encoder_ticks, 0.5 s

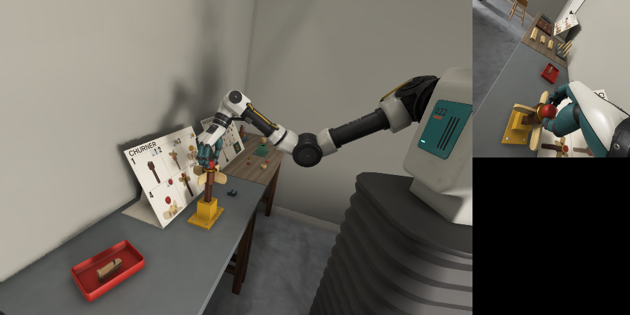R joints 44 13 77 43 -100 -49, 590 -239 234, 0 0 -100, 54 84 0, 24, tips 14 27 124, 24 66 125, 6 66 125, -10 40 59, -21 40 54. Torso joints 443. Base. Camera 475 471 563, 3 -92 -38, -99 -8 11
2552,2195,2926,2532,916,1491,24,14,27,124,24,66,125,6,66,125,-10,40,59,-21,40,54,443,0,0,2048

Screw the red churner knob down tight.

2433,2042,3087,2004,1046,2101,9,17,44,119,23,58,122,6,56,121,-11,42,57,-21,41,52,443,0,0,2048
